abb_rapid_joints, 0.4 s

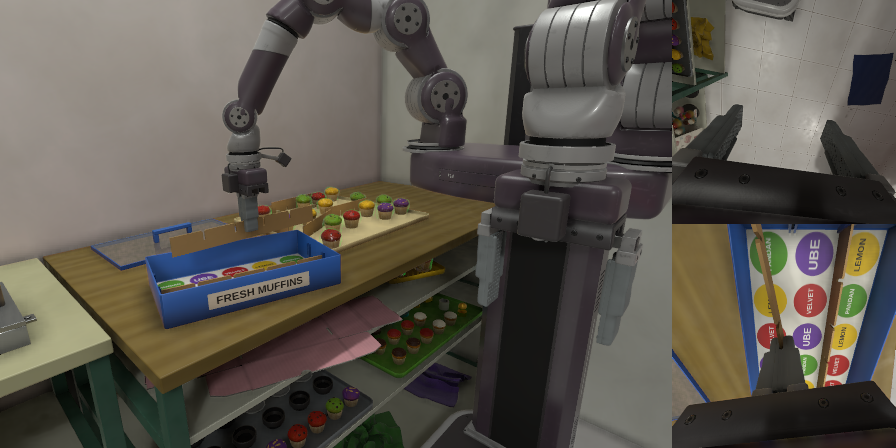R joints 38 30 31 90 -1 30 -32, 374 -437 113, -1 0 -100, 9 100 -1, 2. L joints -2 32 12 101 0 36 2, 467 175 172, 0 0 -100, 0 100 0, 94. Torso joints 746. Base. Camera 849 275 358, -69 -66 -28, -69 72 -2
T_ROB_R: MoveAbsJ [38.1,29.7,30.7,89.7,-1.0,30.2,-32.1], vmax, fine, tool0;
T_ROB_R: g_MoveTo 2.2;
T_ROB_L: MoveAbsJ [-1.9,31.7,11.7,100.6,-0.1,35.9,2.0], vmax, fine, tool0;
T_ROB_L: g_MoveTo 94.0;
Set_torso [745.6];
Set_base [0.0,0.0,0.0];

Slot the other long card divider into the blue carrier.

T_ROB_R: MoveAbsJ [35.4,35.6,28.5,83.1,-0.3,32.6,-30.0], vmax, fine, tool0;
T_ROB_R: g_MoveTo 0.0;
T_ROB_L: MoveAbsJ [-1.9,31.7,11.7,100.7,-0.1,35.9,2.0], vmax, fine, tool0;
Set_base [0.0,0.1,0.0];
